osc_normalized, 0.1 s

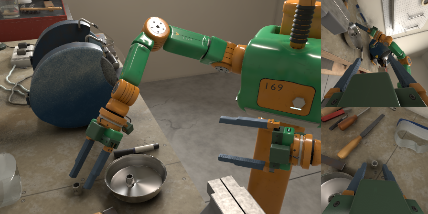R 505 -388 38, 64 -19 -75, -25 -97 2, 45. L 354 -94 148, 4 -99 -11, -16 -11 98, 80. Camera 911 26 544, -78 -39 -49, -45 89 0

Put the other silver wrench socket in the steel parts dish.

[0.026, -0.006, -0.034, 0.000, 0.000, 0.000, -0.13, 0.000, 0.000, 0.000, 0.000, 0.000, 0.000, -1.00]
